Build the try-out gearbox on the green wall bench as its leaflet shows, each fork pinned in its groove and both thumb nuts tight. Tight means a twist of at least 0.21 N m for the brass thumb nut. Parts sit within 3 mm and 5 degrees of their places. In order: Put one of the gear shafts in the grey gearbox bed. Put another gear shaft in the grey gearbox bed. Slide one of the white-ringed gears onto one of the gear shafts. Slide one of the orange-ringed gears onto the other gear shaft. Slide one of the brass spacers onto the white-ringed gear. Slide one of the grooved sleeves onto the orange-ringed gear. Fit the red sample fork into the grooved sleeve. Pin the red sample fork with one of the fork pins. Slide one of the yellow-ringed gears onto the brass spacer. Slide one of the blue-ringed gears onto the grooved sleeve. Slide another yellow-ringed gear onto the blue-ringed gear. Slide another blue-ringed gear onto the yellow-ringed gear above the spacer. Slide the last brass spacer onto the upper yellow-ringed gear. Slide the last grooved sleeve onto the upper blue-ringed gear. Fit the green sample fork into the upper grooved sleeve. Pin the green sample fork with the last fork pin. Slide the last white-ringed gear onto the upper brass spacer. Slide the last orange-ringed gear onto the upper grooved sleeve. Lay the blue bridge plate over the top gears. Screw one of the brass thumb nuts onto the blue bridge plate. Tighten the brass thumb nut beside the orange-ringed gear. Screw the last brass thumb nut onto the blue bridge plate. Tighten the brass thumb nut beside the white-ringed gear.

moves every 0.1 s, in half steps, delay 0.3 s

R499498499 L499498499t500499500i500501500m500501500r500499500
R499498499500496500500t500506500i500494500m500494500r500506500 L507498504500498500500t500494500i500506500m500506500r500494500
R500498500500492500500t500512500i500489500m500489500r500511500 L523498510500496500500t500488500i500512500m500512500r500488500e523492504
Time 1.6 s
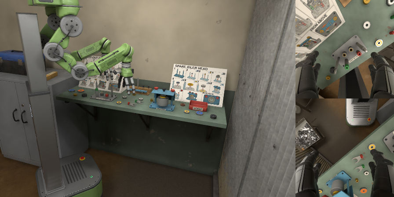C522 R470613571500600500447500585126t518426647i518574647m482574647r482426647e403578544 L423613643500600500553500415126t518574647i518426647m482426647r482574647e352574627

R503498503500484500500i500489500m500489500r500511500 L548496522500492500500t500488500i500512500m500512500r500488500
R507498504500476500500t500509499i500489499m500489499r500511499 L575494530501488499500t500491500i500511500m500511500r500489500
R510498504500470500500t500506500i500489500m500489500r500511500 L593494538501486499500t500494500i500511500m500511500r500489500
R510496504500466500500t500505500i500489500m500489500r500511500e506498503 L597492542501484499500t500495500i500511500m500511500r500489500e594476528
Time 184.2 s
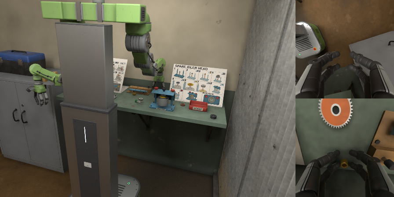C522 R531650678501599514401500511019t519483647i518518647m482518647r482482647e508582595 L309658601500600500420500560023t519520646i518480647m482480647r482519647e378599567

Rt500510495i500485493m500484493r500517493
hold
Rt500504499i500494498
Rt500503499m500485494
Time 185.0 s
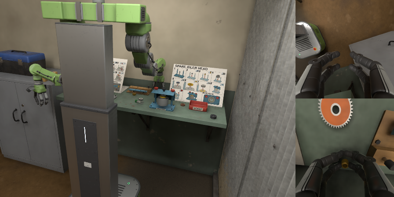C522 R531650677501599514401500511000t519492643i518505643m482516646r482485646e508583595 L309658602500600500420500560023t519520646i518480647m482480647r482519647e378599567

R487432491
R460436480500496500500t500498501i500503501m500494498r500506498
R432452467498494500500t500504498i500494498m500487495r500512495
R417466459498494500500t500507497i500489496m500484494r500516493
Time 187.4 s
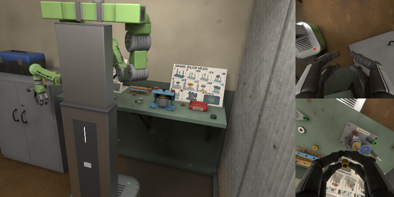C522 R433610633498599514401501483000t519492643i518505642m482516646r482485646e468585566 L309658602500600500420500560023t519520646i518480647m482480647r482519647e378599567

R493518495t500501500i500499500m500490497r500509497
R502510498500500502500t500507497i500491496m500484494r500516494
R504504498i500490495m500484494r500516493
hold
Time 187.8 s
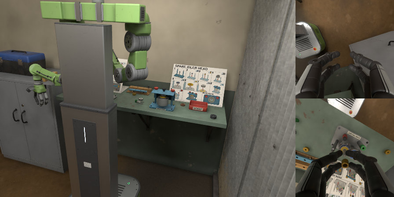C522 R426614630498599514402501481006t519488645i518510645m482517646r482484646e466588565 L309658602500600500420500560023t519520646i518480647m482480647r482519647e379599567

R502500496t500500501i500499500m500489496r500511496
Rt500495502i500507503m500497499r500503499
R502500498
Rt500498500i500503501m500494498r500506498
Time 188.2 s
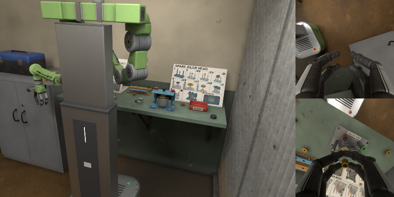C522 R426615630498599514402500481000t519492643i518505642m482516646r482485646e466589565 L309658602500600500420500560023t519520646i518480647m482480647r482519647e378599567

Rt500504499i500495498m500488496r500512496
Rt500507497i500490495m500484494r500516494
hold
R504500496i500495497m500485494r500515494
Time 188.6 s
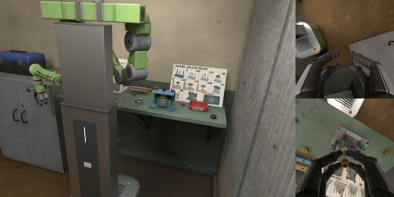C522 R426615630498599514402500481004t519489645i518509644m482516646r482484646e466589565 L309658602500600500420500560023t519520646i518480647m482480647r482519647e378599567

R504504496t500496501i500505502m500494498r500506498
R504506496498500500500t500495502i500507503m500497499r500503499e502496498 Le498502500
R502510498e504498500
R502514498t500501500i500498500m500491497r500509497e504504496
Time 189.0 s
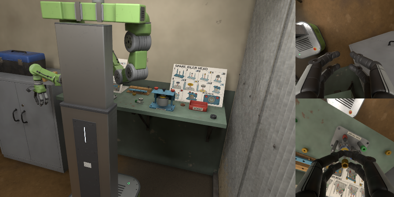C522 R426616630498599514402500481000t519492643i518505642m482516646r482485646e466590565 L309658602500600500420500560023t519520646i518480647m482480647r482519647e378599567

R502514498t500507497i500490496m500484494r500516494e504506496
R502510498i500489495r500516493e502504496
R502512496e502504496
R502512498t500501500i500499500m500489496r500511496e502504496
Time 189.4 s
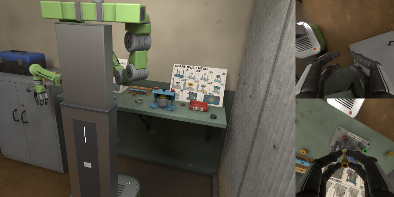C522 R426618630498599512402500481004t519489645i518509644m482516646r482484646e467590564 L309658602500600500420500560023t519520646i518480647m482480647r482519647e378599567

Rt500495502i500507503m500497499r500503499e502504498
hold
Rt500498501i500504501m500494498r500506498
Rt500504499i500495498m500488496r500512496
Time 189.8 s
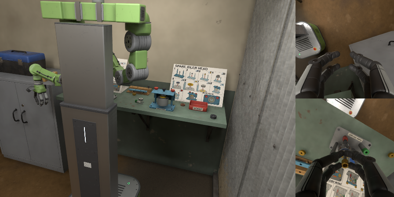C522 R426621630498599512402500481000t519492644i518505643m482516646r482485646e467590564 L309658602500600500420500560023t519520646i518480647m482480647r482519647e378599567

R502500496t500508497i500490495m500484494r500516494
R500512498t500506497
R500524498t500503498i500495497m500485494r500514494
R502532498t500496501i500505502m500495498r500505498
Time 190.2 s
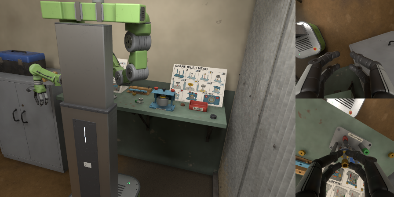C522 R426621630498599513402500481001t519490644i518508644m482516646r482485646e467591564 L309658602500600500420500560023t519520646i518480647m482480647r482519647e378599567

R502532498t500495502i500507503m500496499r500503499
R502524500
R500514498t500499501i500502501m500494498r500506498
R502506498t500498501i500502501m500496499r500504499
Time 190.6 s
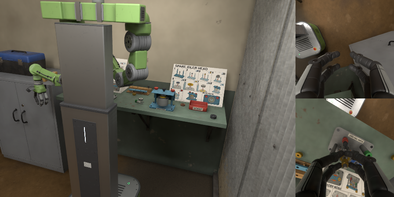C522 R426627630498599512402500481000t519491644i518506643m482516646r482484646e468593563 L309658602500600500420500560023t519520646i518480647m482480647r482519647e378599567

Rt500494501i500507501m500501500r500499500
R502500498t500491501i500510501m500505500r500495500
Ri500509501m500505500r500494500
hold
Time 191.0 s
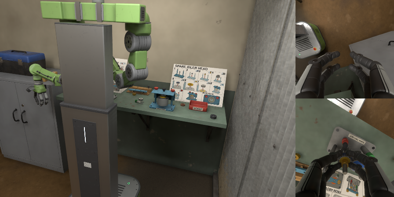C522 R426630630497599513402500481008t519487646i518511645m482517646r482484646e468595562 L309658602500600500420500560023t519520646i518480647m482480647r482519647e378599567

Rt500498500r500498500
hold
hold
hold
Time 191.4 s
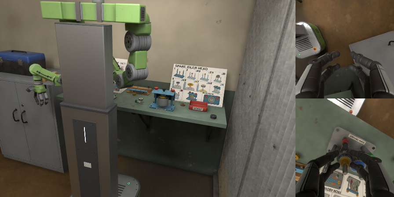C522 R426630630498599513402500481026t519478646i518521646m482522646r482478646e468595562 L309658602500600500420500560023t519520646i518480647m482480647r482519647e378599567

R502484498
R502464498t500497500i500504500m500503500r500497500
R502440498t500493500i500507500m500506500r500493500
R510428497t500494500
R544444501500496500500
R579472505498492500500
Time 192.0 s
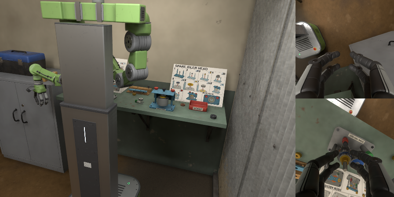C522 R426626630497599513402500481028t519478646i518521646m482522646r482478646e468594563 L309658602500600500420500560023t519520646i518480647m482480647r482519647e378599567

R601488507498492498500
R606494508498492498500
R608496508498492498500
R606496508498492498500
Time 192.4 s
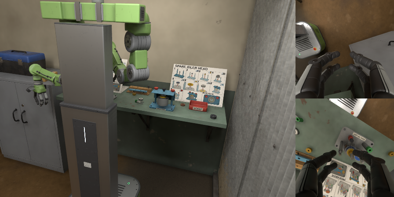C522 R438615631496599512403499477040t519472646i518528646m482528646r482472646e474587562 L309658602500600500420500560023t519520646i518480647m482480647r482519647e378599567

R603498507498492498500
R605498506498490498500
R608498508498490498500
R608496508500492498500
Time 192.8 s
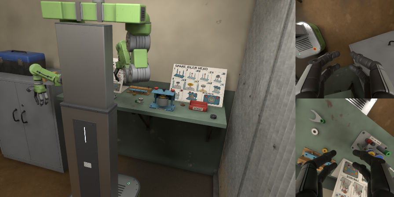C522 R458614633496599511404499472040t519472646i518528646m482528646r482471646e481586560 L310658602500600500420500560023t519520646i518480647m482480647r482519647e378599567

R605496506500492496500
R605496506498492496500
R606496508498492498500
R606496508500492498500
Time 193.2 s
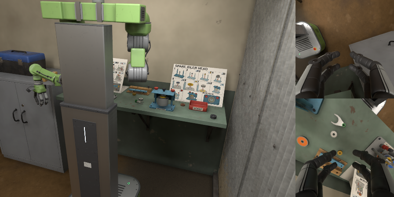C522 R484613635495599509406499465040t519472646i518528646m482528646r482471646e489583559 L309658602500600500420500560023t519520646i518480647m482480647r482519647e378599567

R605496506500492498500
R605496502500490498500
R604496494500490496500
R605496484500492496500
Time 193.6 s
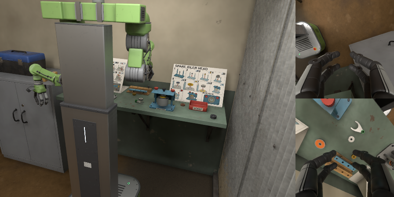C522 R507613637496600507409499459040t519472646i518528646m482528646r482471646e496579563 L309658602500600500420500560023t519520646i518480647m482480647r482519647e378599567

R602496474500492498500
R599498465498492498500
R593498453498492496500
R590498446500490496500e526474479 Le500502500
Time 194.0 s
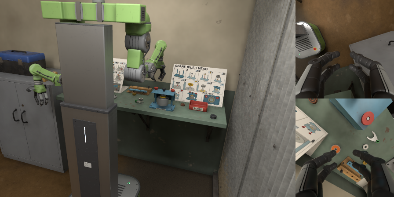C522 R527612636496600506412499453040t519472646i518528646m482528646r482471646e503577565 L309658602500600500420500560023t519520646i518480647m482480647r482519647e378599567

R588500442500490498500
R586500440498492498500
R584502438498492498500
R584504438498492498500
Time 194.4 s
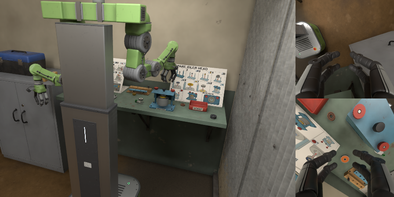C522 R550612625496600505416500446040t519472646i518528646m482528646r482471646e511571561 L310657602500600500420500560023t519520646i518480647m482480647r482519647e378599567

R583510434498492496500
R579516433500492496500
R575522431500492498500
R573528429498492498500
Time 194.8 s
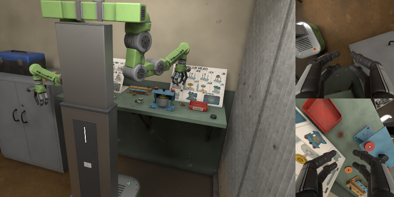C522 R566612613496600504419499441040t519472646i518528646m482528646r482471646e516570558 L310658602500600500420500560023t519520646i518480647m482480647r482519647e378599567

R571534430498492496500
R567538430498492496500
R566538428498492498500
R564538428500492498500
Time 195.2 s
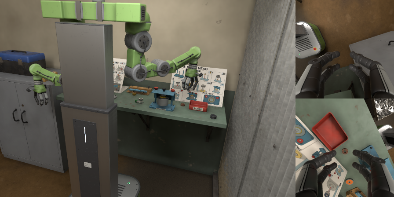C522 R583617598497600503423499436040t519472646i518528646m482528646r482471646e523570554 L310657601500600500420500560023t519520646i518480647m482480647r482519647e378599567

R564540428500492496500
R564538428500492496500
R565538430498492496500
R563538433498492496500
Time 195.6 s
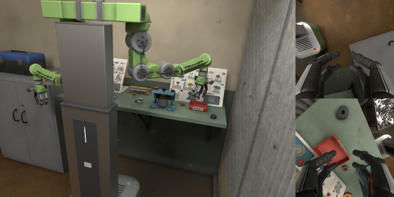C522 R600627581498600501428499431040t519472646i518528646m482528646r482471646e532573549 L310657602500600500420500560023t519520646i518480647m482480647r482519647e378599567

R554534440500492496500
R543528451500494496500
R525522471
R509516489
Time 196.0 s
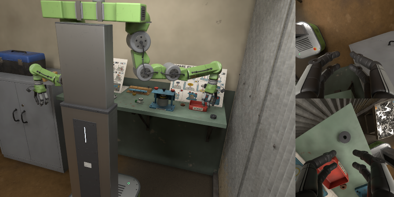C522 R614636566499600500432499427040t519472646i518528646m482528646r482471646e541574545 L310657601500600500420500560023t519520646i518480647m482480647r482519647e378599567

R500510498
R498504500
hold
hold
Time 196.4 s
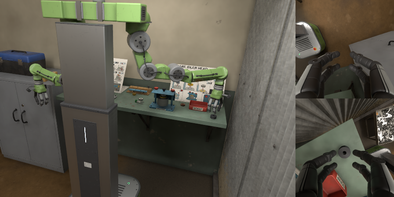C522 R619641561499600500434500425040t519472646i518528646m482528646r482471646e544574544 L310657601500600500420500560023t519520646i518480647m482480647r482519647e378599567

hold
hold
hold
R496500500
hold
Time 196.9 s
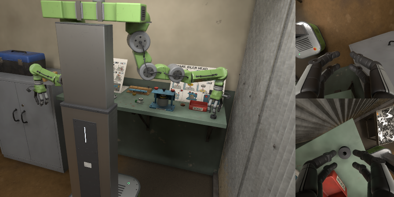C522 R619641561500600500434500425040t519472646i518528646m482528646r482471646e544575544 L310657601500600500420500560023t519520646i518480647m482480647r482519647e378599567

R498498498
hold
hold
R500510498
R500520496
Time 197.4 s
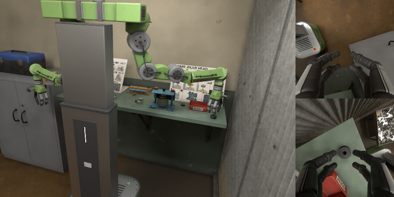C522 R618641561500600500434500425040t519472646i518528646m482528646r482471646e543575544 L310657601500600500420500560023t519520646i518480647m482480647r482519647e378599567

R500528496
R500532498t500502500i500498500m500498500r500502500
R500526498t500508500i500492500m500492500r500508500
R500516500t500501500i500498500m500498500r500502500
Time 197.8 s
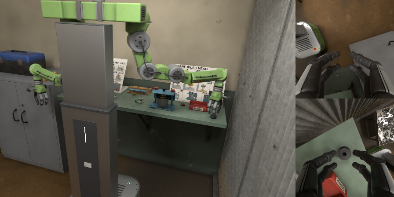C522 R618644561500600500434500425040t519472646i518528646m482528646r482471646e544576544 L310657601500600500420500560023t519520646i518480647m482480647r482519647e378599567

Rt500507498i500490497m500489497r500511497
R498500498t500503500i500498500m500497500r500503500
Ri500497501m500496501r500504501
Rt500498501i500502501m500501501r500498501
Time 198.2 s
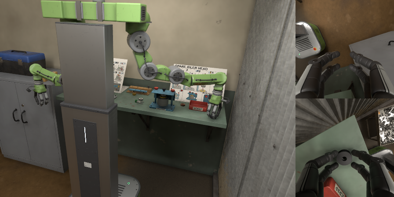C522 R619649561500600500434500425030t519477646i518523646m482523646r482476646e544577544 L310657601500600500420500560023t519520646i518480647m482480647r482519647e378599567

R498498498t500505498i500492497m500492497r500509497
R498486498t500512495i500482492m500482492r500518492
R494470503t500517493i500476490m500477490r500524490
R476450519500498500500t500512495i500482493m500483493r500517493
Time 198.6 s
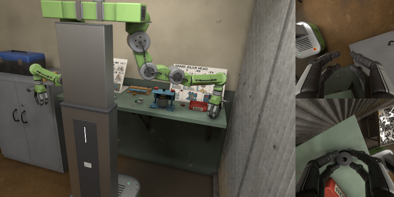C522 R619650561500600500434500425027t519479646i518521646m482520647r482479647e544578544 L310657601500600500420500560023t519520646i518480647m482480647r482519647e378599567

R452436538t499509497i500487496m500488496r500513496
R439430547500498500500t499510497i500485495m500486495r500515495
R433428552t499512495i500482493m500484493r500518493
R432430556500496502500t499514494i500479491m500481491r500521491
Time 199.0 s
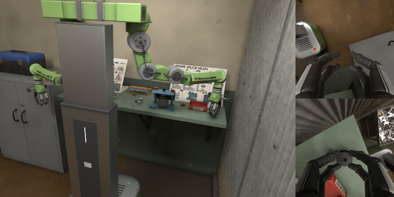C522 R617644562500600500434500425020t519481645i518517644m482516644r482483645e541577544 L310657601500600500420500560023t519520646i518480647m482480647r482519647e378599567

R432434556
R430442558
R427450563500498504500m500481492
R423458567500496502500
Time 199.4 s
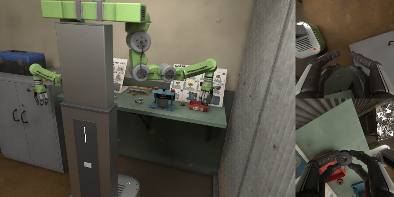C522 R601627575501600500436501423020t519481645i518518645m482516645r482483645e528574547 L310657602500600500420500560023t519520646i518480647m482480647r482519647e378599567

R421468569500496502500
R419480571500496502500e470506521
R420486573500496502500e472512521 Le500496500
R420490573500496502500
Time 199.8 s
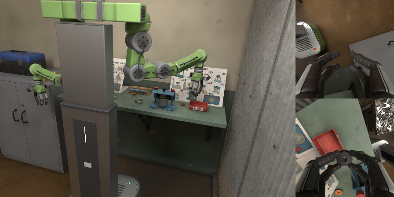C522 R587618587501600500437501423020t519481645i518518645m482516644r482483645e522572550 L310657601500600500420500560023t519520646i518480647m482480647r482519647e378599567

R420490575500496502500
R420494573500496502500
R420490573500496502500
R419490571
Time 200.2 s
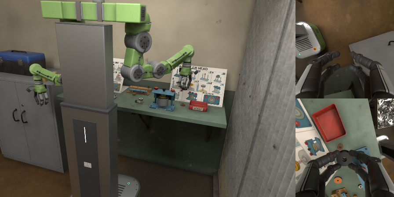C522 R568615606501600500439500421020t519481645i518518645m482516645r482483645e513573555 L310658602500600500420500560023t519520646i518480647m482480647r482519647e378599567

R417492570502496502500
R415492564
R410492556502496500500
R404494543500496500500e468494516 Le500502500
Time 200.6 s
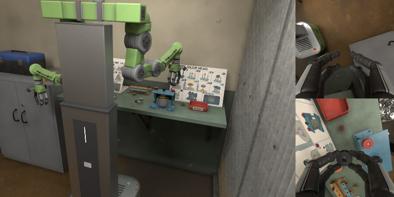C522 R550613622500600499441499419020t519481645i518518645m482516645r482483645e509573562 L310658602500600500420500560023t519520646i518480647m482480647r482519647e378599567

R399494533500496502500
R396494520502496502500
R394496510
R394496504500496502500
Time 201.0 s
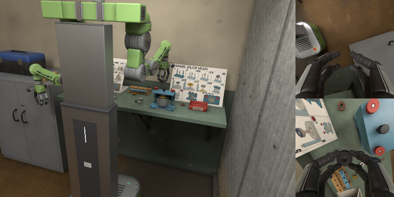C522 R530612634501600499444500417020t519481645i518518645m482516645r482483645e502572566 L310658602500600500420500560023t519520646i518480647m482480647r482519647e378599567

R394498502
R394498502500496502500
R391498500500496502500
R393496500500496502500
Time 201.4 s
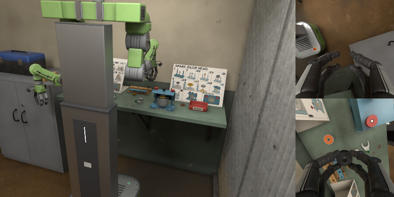C522 R509611637501600500446500416020t519481645i518518645m482516645r482483645e496573565 L309658602500600500420500560023t519520646i518480647m482480647r482519647e378599567

R393496500
R393498500500496502500
R393498500e463494512 Le500502500
R393496500500496502500e461486512 Le500504500
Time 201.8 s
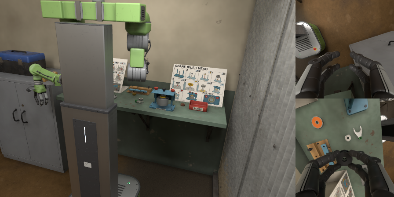C522 R482611638500600500448500414020t519481645i518518645m482516645r482483645e486575565 L309658602500600500420500560023t519520646i518480647m482480647r482519647e378599567

R394494502
R394496502500496502500
R393496500
R393496500502496502500
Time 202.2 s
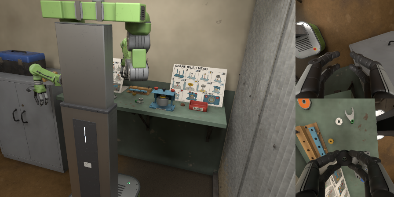C522 R461611638500600500450500413020t519481645i518518645m482516645r482483645e480573568 L309658602500600500420500560023t519520646i518480647m482480647r482519647e378600567

R396496502502496502500
R396496502
R398496501502496502500
R409498500
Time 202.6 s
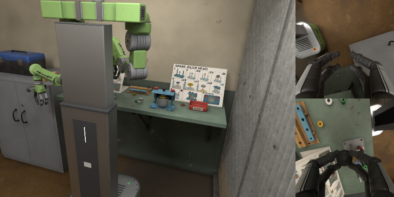C522 R437611639501600500453500412020t519481645i518518645m482516645r482483645e469572573 L309658602500600500420500560023t519520646i518480647m482480647r482519647e378600567

R428502500
R460510498500498502500
R488514497
R502510500
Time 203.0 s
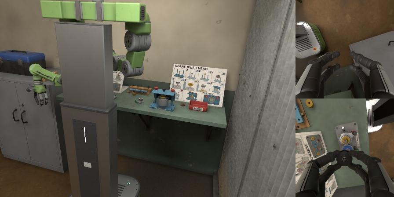C522 R413611639501600500455500411020t519481645i518518645m482516645r482483645e455570579 L309658602500600500420500560023t519520646i518480647m482480647r482519647e379600567

hold
R502498500502500502500
hold
R502498498
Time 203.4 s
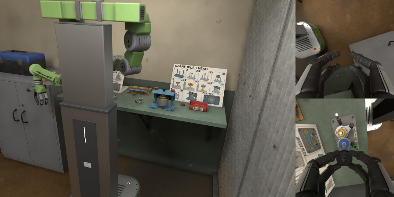C522 R409614639500600499456500410020t519481645i518518645m482516645r482483645e454572580 L309658602500600500420500560023t519520646i518480647m482480647r482519647e379600567

Ri501479491m501481492r501520491
Ri501479491m501481492r501520491
Ri501479491m501481492r501520491
R504498498i501479491m501481492r501520491
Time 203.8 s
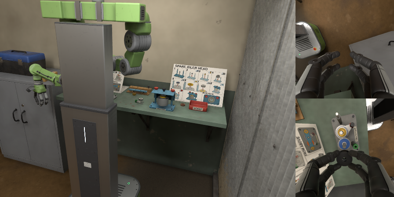C522 R409614640500600500456500410020t519481645i518518645m482516645r482483645e454572580 L309658602500600500420500560023t519520646i518480647m482480647r482519647e378600567

R506498495i501479491m501481492r501520491
Ri501479491m501481492r501520491
Ri501479491m501481492r501520491
R502498498i501479491m501481492r501520491
Ri501479491m501481492r501520492
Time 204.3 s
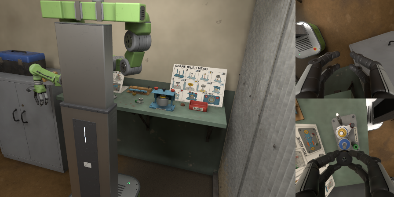C522 R410614639500600500455500410020t519481645i518518645m482516645r482483645e454572579 L309658602500600500420500560023t519520646i518480647m482480647r482519647e378600567

Ri501479491m501481492r501520492
Ri501479491m501481492r501520491
Ri502479491m502481492r502520491
Ri502479491m502481492r502520491
Ri502479491m502481492r502520491
Ri502479491m502481492r502520492
R502498498i502479491m502481492r502520492
R506498495i502479491m502481492r502520492
R515498490i502479491m502481492r502520491
R521502488i502479491m502481492r502520491
R521506486i502479491m502481492r502520491
R515510488i502479491m502481492r502520491
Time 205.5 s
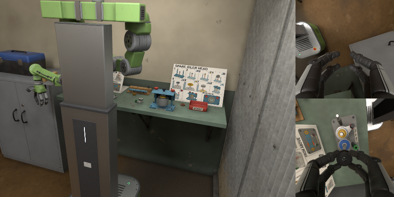C522 R411614639500600500456500410020t519481645i518518645m482516645r482483645e454572579 L309658602500600500420500560023t519520646i518480647m482480647r482519647e378600567

R507514493i502479491m502481492r502520492
R504516498i502479491m502481492r502520492
R502512498i502479491m502481492r502520492
R502510498i502479491m502481492r502520491
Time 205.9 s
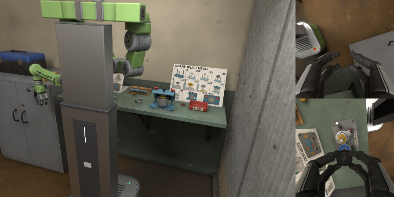C522 R414617637500600500456500410020t519481645i518518645m482516645r482483645e457576576 L309658601500600500420500560023t519520646i518480647m482480647r482519647e378600567

R502510498i502479491m502481492r502520491
R502508498i502479491m502481492r502520491
Ri502479491m502481492r502520491
Ri502479491m502481492r502520492
